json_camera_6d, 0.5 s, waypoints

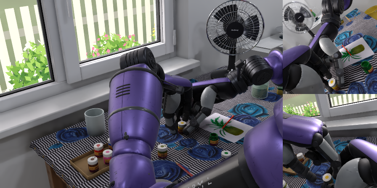R 150 119 1173, -49 85 -19, -70 -25 67, 6, tips 27 58 217, 29 102 219, 11 79 108, -18 75 98, -39 74 89. L 135 104 1150, 13 86 50, -56 47 -68, 31, tips 26 -46 217, 27 -129 220, 11 -76 130, -17 -70 115, -37 -69 105. Camera 610, -5 -92 -40
{"right": {"position": [0.150, 0.119, 1.173], "rotation": [-0.524, -0.461, -0.716, -0.698, -0.250, 0.671], "gripper": 0.006, "thumb": [0.027, 0.058, 0.217], "index": [0.029, 0.102, 0.219], "middle": [0.011, 0.079, 0.108], "ring": [-0.018, 0.075, 0.098], "little": [-0.039, 0.074, 0.089]}, "left": {"position": [0.135, 0.104, 1.150], "rotation": [0.817, 0.195, -0.543, -0.563, 0.475, -0.676], "gripper": 0.031, "thumb": [0.026, -0.046, 0.217], "index": [0.027, -0.129, 0.220], "middle": [0.011, -0.076, 0.130], "ring": [-0.017, -0.070, 0.115], "little": [-0.037, -0.069, 0.105]}}

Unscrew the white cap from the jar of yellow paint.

{"right": {"position": [0.148, 0.123, 1.172], "rotation": [-0.530, -0.448, -0.720, -0.703, -0.244, 0.669], "gripper": 0.000, "thumb": [0.030, 0.092, 0.205], "index": [0.034, 0.070, 0.205], "middle": [0.011, 0.079, 0.108], "ring": [-0.018, 0.075, 0.097], "little": [-0.038, 0.073, 0.089]}, "left": {"position": [0.137, 0.107, 1.150], "rotation": [0.810, 0.199, -0.551, -0.573, 0.465, -0.675], "gripper": 0.008, "thumb": [0.027, -0.062, 0.214], "index": [0.028, -0.108, 0.217], "middle": [0.011, -0.076, 0.126], "ring": [-0.017, -0.071, 0.111], "little": [-0.037, -0.069, 0.101]}}
